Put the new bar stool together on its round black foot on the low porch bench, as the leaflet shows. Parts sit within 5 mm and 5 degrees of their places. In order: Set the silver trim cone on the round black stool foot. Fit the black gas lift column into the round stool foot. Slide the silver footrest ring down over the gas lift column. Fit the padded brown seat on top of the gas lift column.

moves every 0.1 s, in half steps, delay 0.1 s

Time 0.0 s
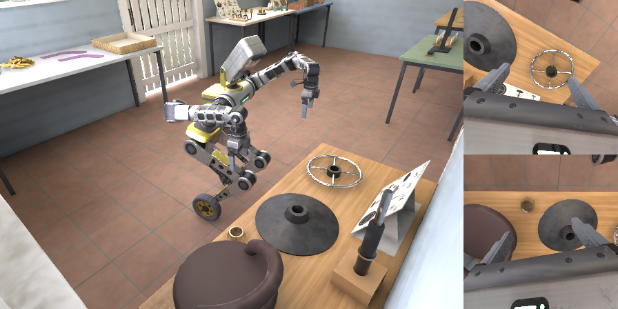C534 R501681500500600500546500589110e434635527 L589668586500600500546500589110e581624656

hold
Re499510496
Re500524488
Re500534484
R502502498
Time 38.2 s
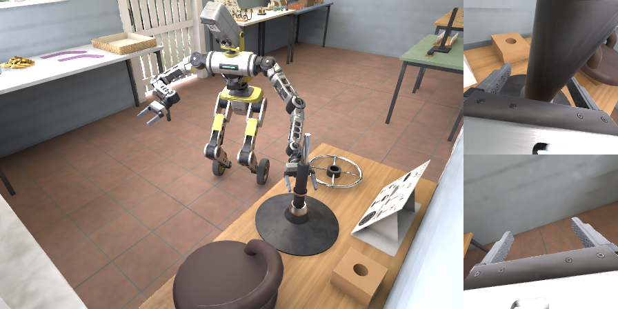C534 R371685608428534440436500577109e376668705 L570716493506537407400499493110e579671610

L501502504
L500502514
L498502530
L496502554
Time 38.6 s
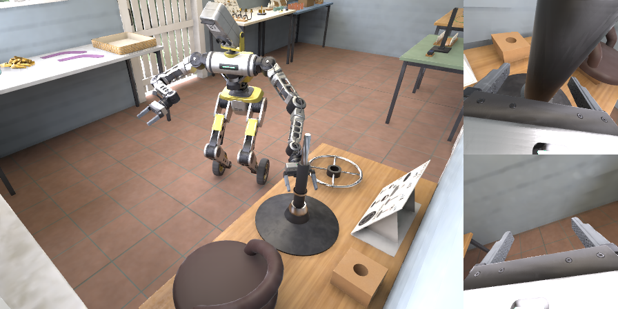C534 R371685608428534440436500577109e376668705 L570716494506538408400499493110e580671611

L495500576
L496500580
L501504577
L517514577502496500500
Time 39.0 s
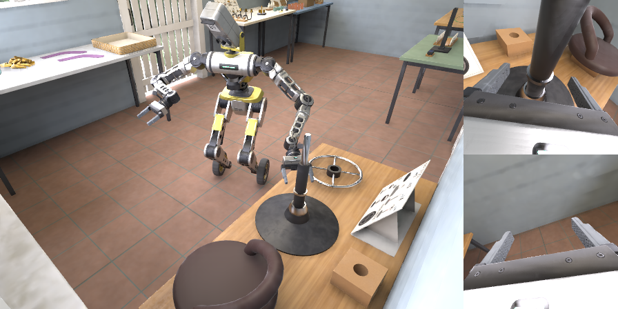C534 R371685608428534439436500576109e376668705 L569716507506538408400500493110e594671622

L533522578504492501500
L545528580504488501500
L555532581504486501500
L558536582504486501500
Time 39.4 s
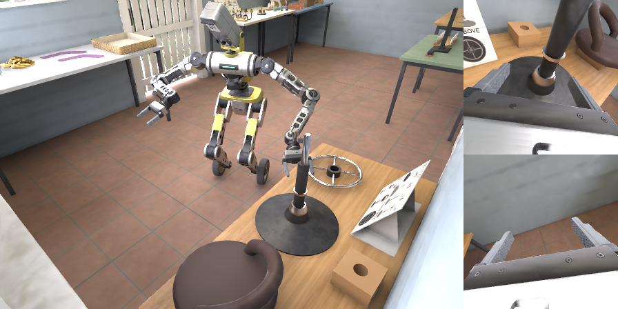C534 R371685608428534439436500577109e376668705 L575720526511540409401500487110e604667631

L558538582504486501500
L558538582504486501500
L558536582506484501500e522464517
L558536584506484501500
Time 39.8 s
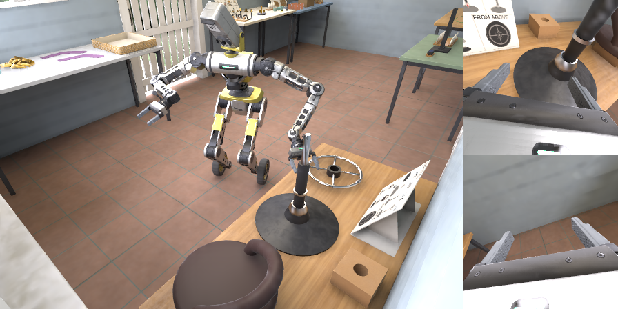C534 R371685608428534439436500577109e376668705 L588728545521542412403500477110e611661639

L558536582504486501500
L558538582504486501500
L558536582504486501500
L558536584504486501500
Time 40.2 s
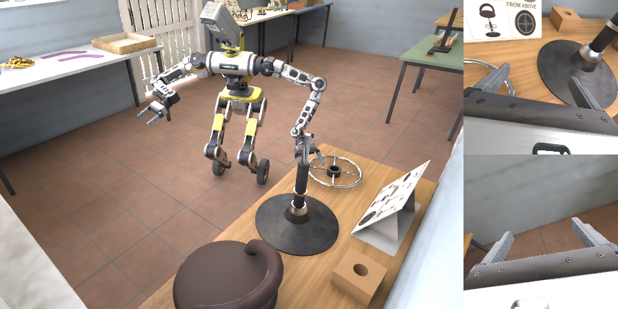C534 R371685608428534440436500577109e376668705 L601736563530546416406500466110e615654642

L558536584506486501500
L558536584506484501500
L558534584504484501500
L556536583504486503500
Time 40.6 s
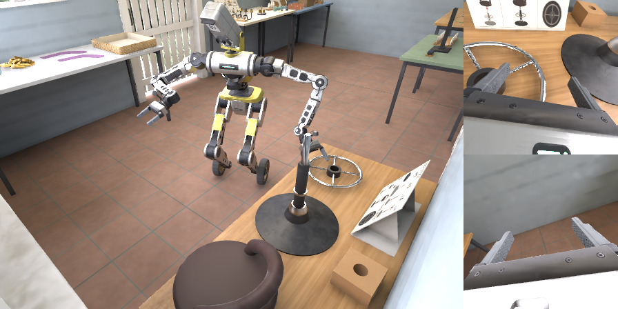C534 R371685608428534439436500577109e376668705 L614744581538549422410500456110e616652645

L555536581504486503500
L550532574504486503500
L545528565504488501500
L532518545502492500500
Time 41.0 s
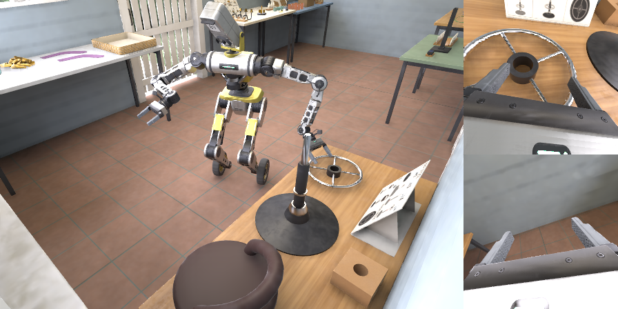C534 R371685608428534439436500577109e376668705 L627752599545552427415499447110e617653648

L518510527
L508506511502498500500
hold
L500500500
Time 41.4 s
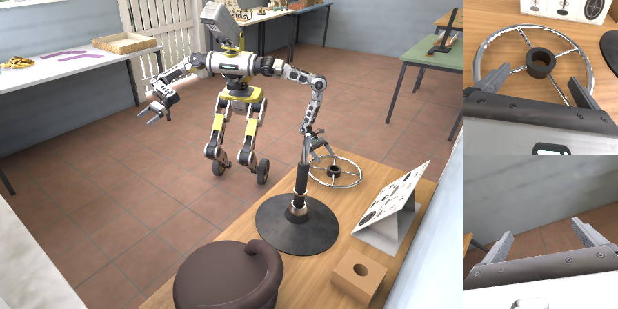C534 R371685608428534439436500577109e376668705 L632754606548553430417500444110e617654650

hold
L500500498
L506508489
L513518478
L526532461
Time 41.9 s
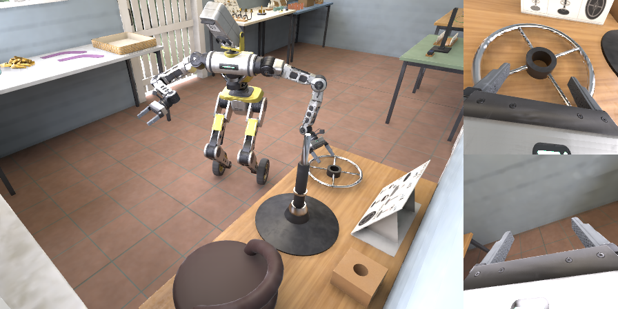C534 R371685608428534440436500577109e376668705 L632755605548553430417500444110e617655650

L534542447
L534538448
L529530458
L521524471
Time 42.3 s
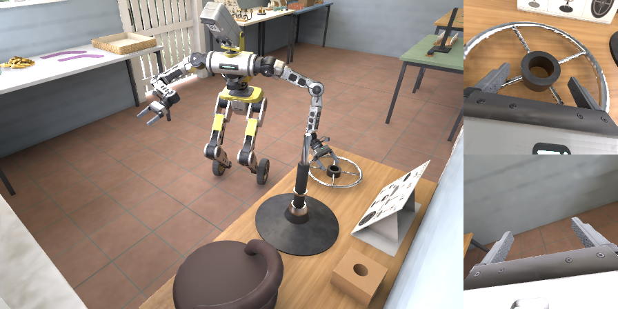C534 R371685608428534439436500577109e376668705 L639763595548553430417500444110e614664651

L513518480500500500500
L508508489
hold
hold
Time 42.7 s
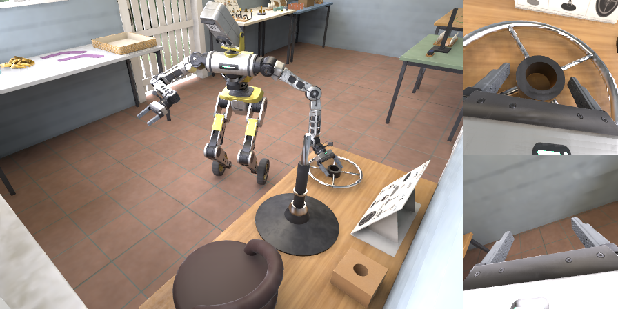C534 R371685608428534440436500577109e376668705 L642767590548553430417500444110e611670651

hold
hold
hold
L500502500
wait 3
L500500500500500500460
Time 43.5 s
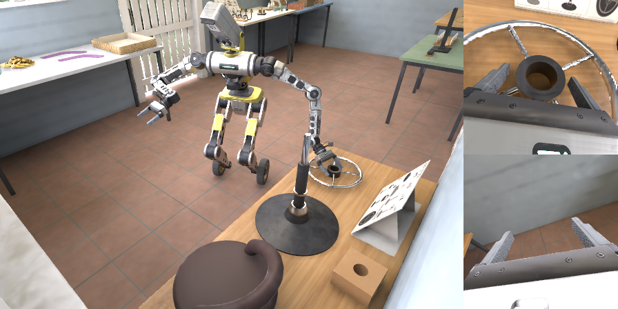C534 R371685608428534440436500577109e376668705 L642767590548553430417500444110e611670651

L500500500500500500460
L500500500500500500460
L500500500500500500490
L500494500500500500490
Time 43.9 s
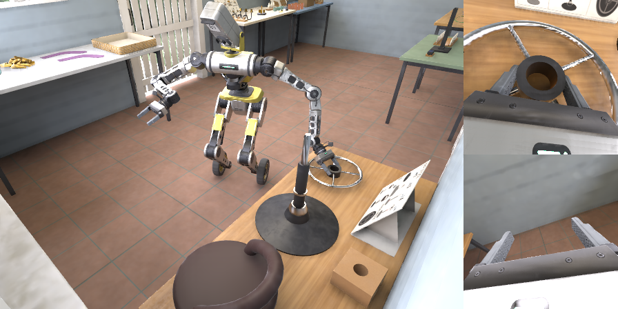C534 R371685608428534440436500577109e376668705 L642767590548553430417500444079e611670651

L500482500500500500490
L500460498
L499440496
L491426495498498500500
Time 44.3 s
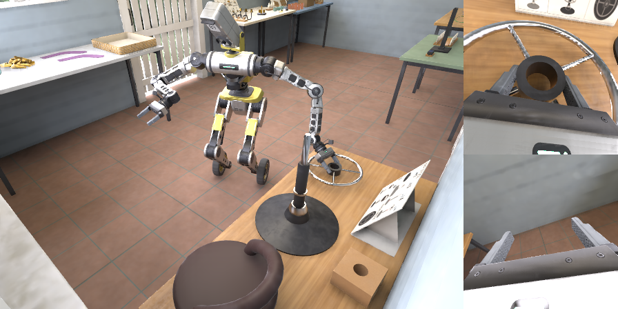C534 R371685608428534440436500577109e376668705 L642762590548553430417500443079e613665650

L479422489498494500500
L468420485498490498500
L456422481498486498500
L449426478500486500500
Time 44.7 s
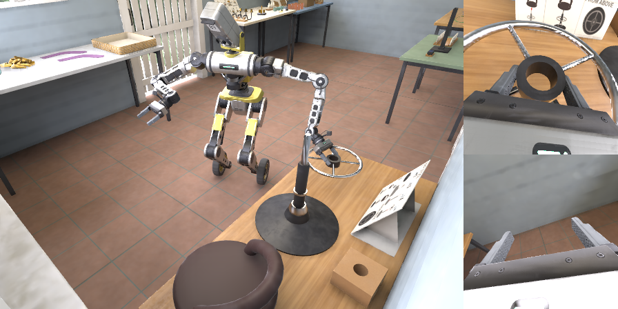C534 R371685608428534440436500577109e376668705 L637748588551553433420500439079e617649645

L447434476500486500500
L445442474498486500500
L440448469496484499500
L435452464498484500500
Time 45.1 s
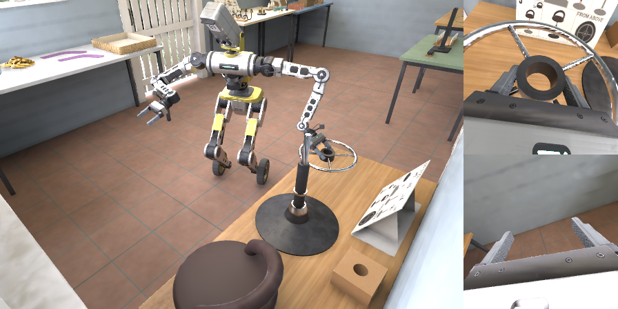C534 R371685608428534440436500577109e376668705 L626734584559553440428501430079e617640641

L431458463498484500500
L427462461498482500500
L425466458498482500500
L428470457498484502500
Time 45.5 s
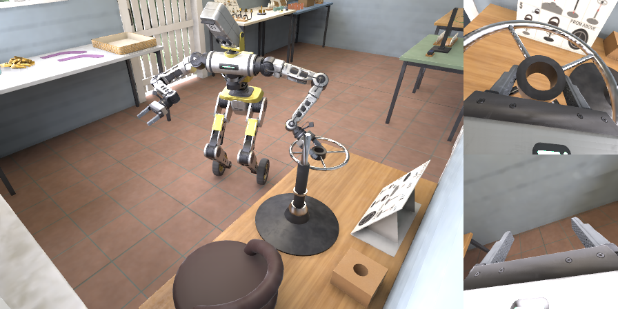C534 R371685608428534440436500577109e376668705 L611725576568553449439501420079e615649641

L433474462498486500500
L446480470498488500500
L465488480498492500500
L483492489
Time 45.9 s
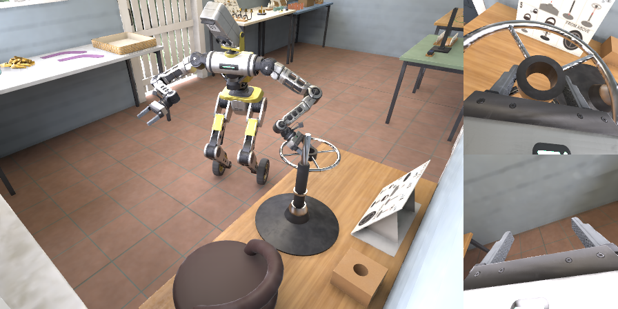C534 R371685608428534440436500577109e376668705 L595719567574553458450500413079e607666636

L492496497
hold
hold
hold
R500496500 L500492500e501492496
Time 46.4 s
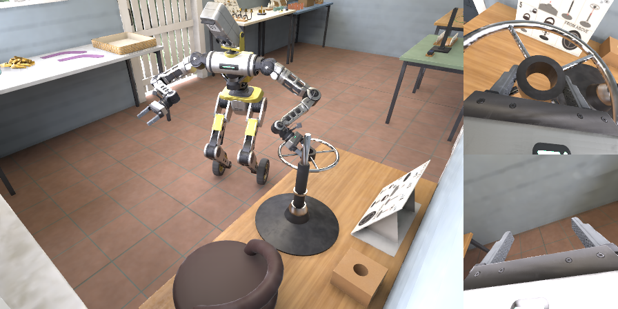C534 R371685608428534440436500577109e376668705 L594719567574553458451500413079e605669635

R500484500e500484500 L500480500e501478496
R500466500e500468500 L500462500e500464498
R500454502e500456500 L500450500e502456498
R500450502e498454500 L498444500e502452498
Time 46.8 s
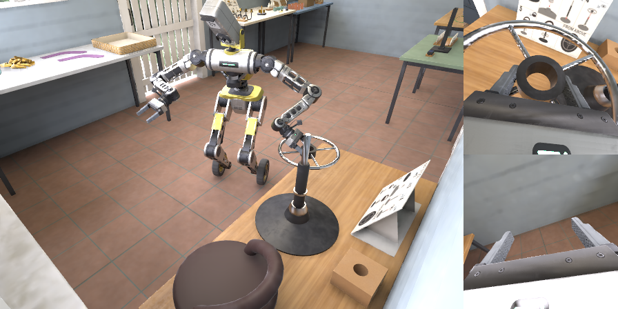C534 R371680608428534439436500577109e376664705 L594713567574553458451500413079e606664635

R498452500e498456500 L498448502e502454498
R498458500e500460500 L500456502e500460500
R500464500e500462500 L500462500e498462500
R500474500e502464502 L500470500e496466499
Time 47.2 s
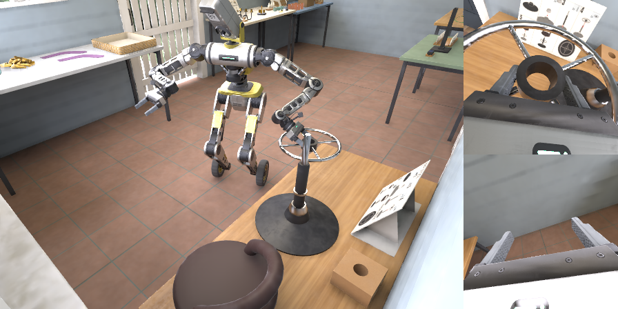C534 R371670608428534439436500577109e376655705 L594704567574553458451500413079e606654635

R500488502
hold
R500500500
hold
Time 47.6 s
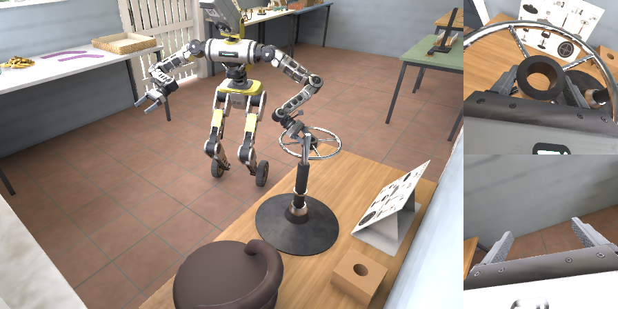C534 R371667608428535440436500577109e376650705 L594701567574553458451500413079e605650635

hold
B501500501
B506500511
B515500528
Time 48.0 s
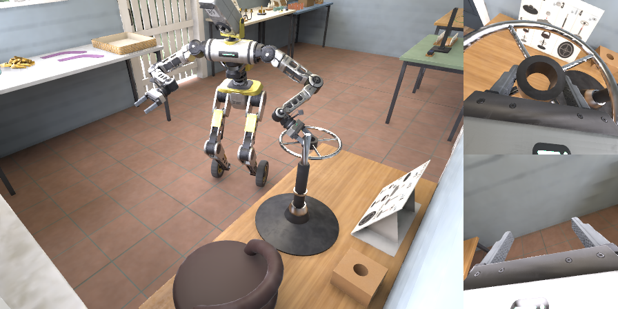C534 R371667607428534439435500576109e376650705 L595701567574553458451500413079e606650635

R501502496 L500498500 B523501545
B528502554
L502498502500498500500 B528501553
B522501542
